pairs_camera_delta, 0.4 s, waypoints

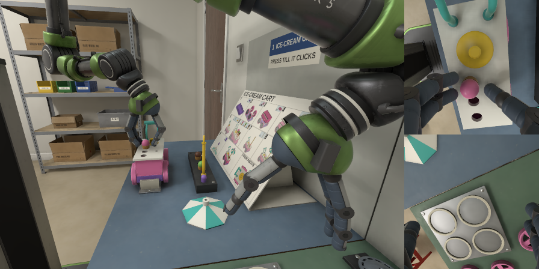R 116 122 269, -18 94 30, 97 22 -11, 126, tips 0 -75 146, 12 74 147, -12 74 147. L -174 21 585, -4 95 30, 99 6 -8, 31, tips 0 24 145, 12 -24 147, -12 -24 147. Base. Camera 313, 1 -96 -29

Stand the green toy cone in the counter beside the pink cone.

R: position x=+0 y=+0 z=+0 rotation rx=-0.1 ry=+0.0 rz=+0.0 | L: position x=+4 y=-25 z=-8 rotation rx=+0.0 ry=-0.2 rz=-0.1 grip=+1 thumb thumb_x=+0 thumb_y=+0 thumb_z=+0 index index_x=+0 index_y=-1 index_z=+0 middle middle_x=+0 middle_y=-1 middle_z=+0 | base forward=+0 left=+0 turn_left=+0.0
